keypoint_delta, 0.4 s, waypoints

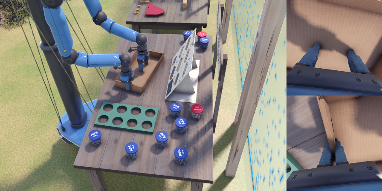R -181 1278 1354, 0 100 -1, 41 1 91, 13. L -83 1289 1568, 0 100 0, 41 0 91, 76. Base. Camera 1304, -5 71 70, 100 7 0

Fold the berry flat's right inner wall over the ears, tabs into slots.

R507509513489495478485502469 L499508502502501503498500495
